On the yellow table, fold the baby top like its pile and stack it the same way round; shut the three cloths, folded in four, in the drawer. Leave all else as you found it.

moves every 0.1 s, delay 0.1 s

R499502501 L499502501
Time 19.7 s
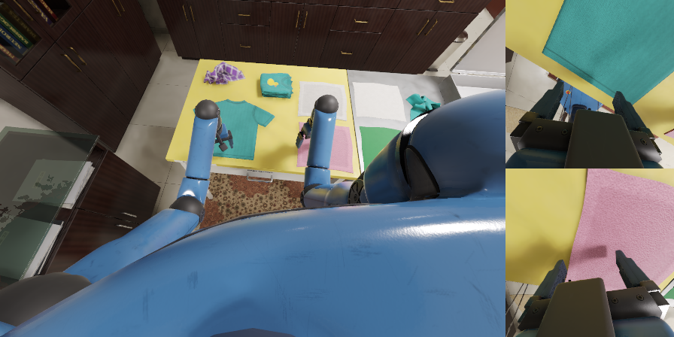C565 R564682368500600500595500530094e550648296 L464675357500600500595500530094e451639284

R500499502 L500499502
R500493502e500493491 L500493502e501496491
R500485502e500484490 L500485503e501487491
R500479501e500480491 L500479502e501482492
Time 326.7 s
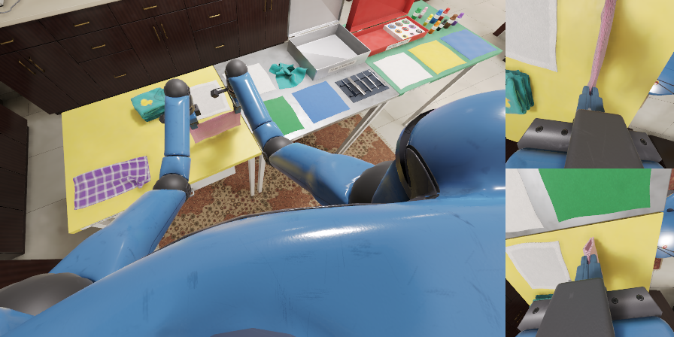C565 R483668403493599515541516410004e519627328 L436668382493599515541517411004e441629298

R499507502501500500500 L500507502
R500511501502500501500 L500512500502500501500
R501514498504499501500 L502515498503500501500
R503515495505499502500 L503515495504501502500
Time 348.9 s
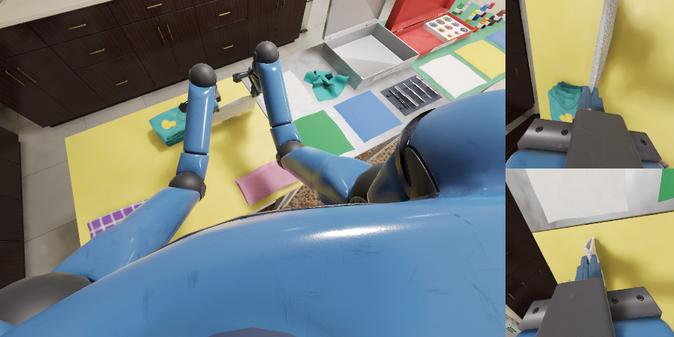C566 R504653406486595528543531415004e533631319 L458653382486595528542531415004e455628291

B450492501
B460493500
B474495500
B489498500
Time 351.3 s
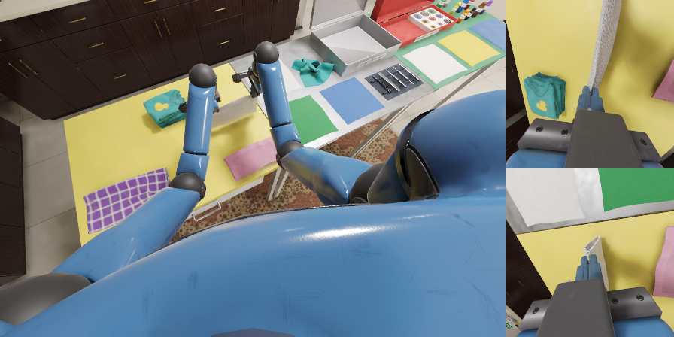C566 R502652407485595529543532415004e531632321 L456652383485595529542532415004e454628293

R483505499 L483506500502499500500
R488511495 L487511496
R494516491502500501500 L493515491501500501500
R500515487503500501500 L500515487502500502500
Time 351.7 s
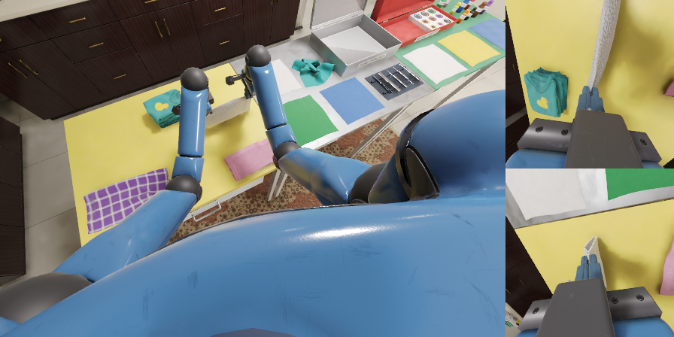C566 R496654406485594530542534416004e529632319 L450654383485594530543534416004e451630291

R505511485503500502500 L505512485504500502500
R509510483504500502500 L508511483504500502500
R510511482505500502500 L510510482505500503500
R509512483505500503500 L510511483505500503500
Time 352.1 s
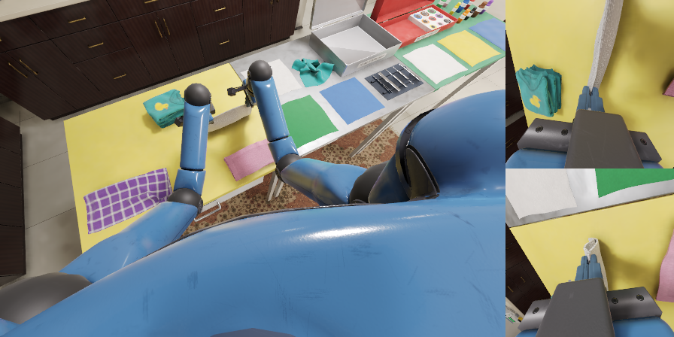C566 R498660400483592534542538418004e532638310 L451660376483592534542538417004e451637283

R509513484505500503500 L509513484505500503500
R508514485506500503500 L508515485506500503500
R508515485506500503500 L507515485506500503500
R507516486506500503500 L507515485506500503500
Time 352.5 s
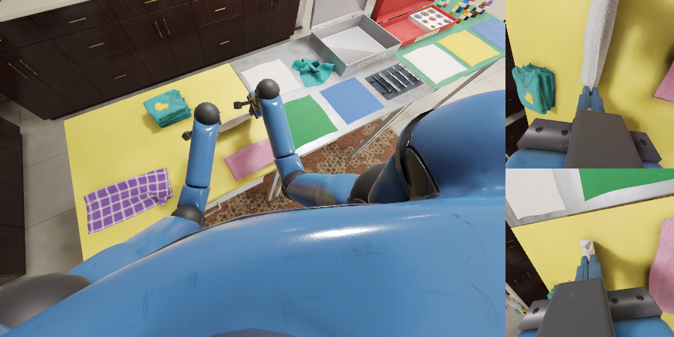C566 R501665393479589541540546421004e537645298 L455665369479589541540546421004e453643272

R507516486506500503500 L507516486506500503500
R507517486506500503500 L507517487506500503500
R507517487506500503500 L507517487506500503500
R507516487507500503500 L507516486506500503500
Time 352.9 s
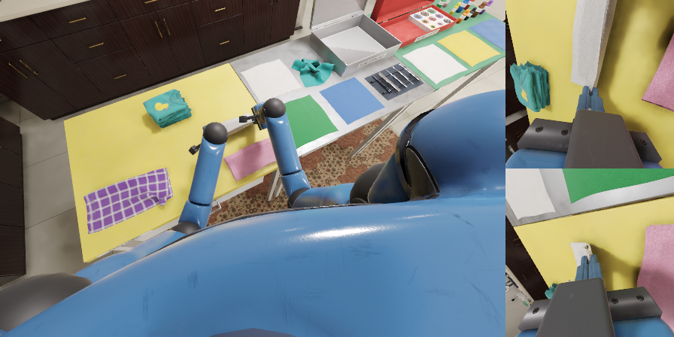C566 R505672386475584549538555425004e542649285 L458672363475584549538555425004e452647261

R507515486507500504500 L508515486506500503500
R508515485506500504500 L507515486506500503500
R507513487505500503500 L507514487506500503500
R505511490505500502500 L506511489505500503500
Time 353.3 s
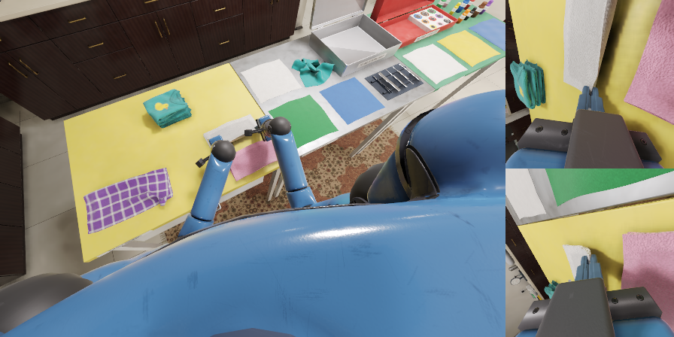C566 R508678380471578556535563431004e546651272 L462678357472578556535563430004e451650251

R504508493 L504508492503500502500
R502505496502500501500
L500502500501500500500
R500501500
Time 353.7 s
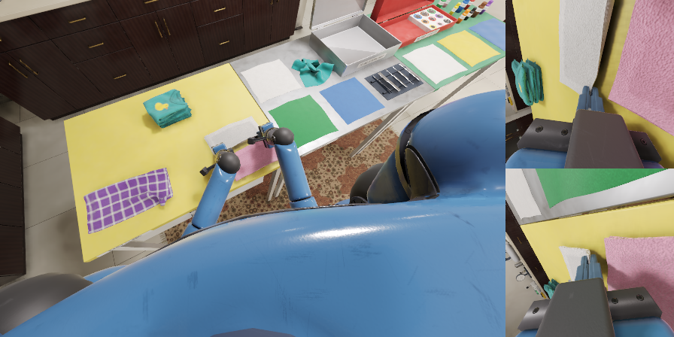C566 R509681377470574560534567434004e548651266 L463681354470574560534567434004e450650246

hold
hold
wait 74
R499501502500500500510 L499501501500500500510
R498500504500500500518 L498500503500500500518
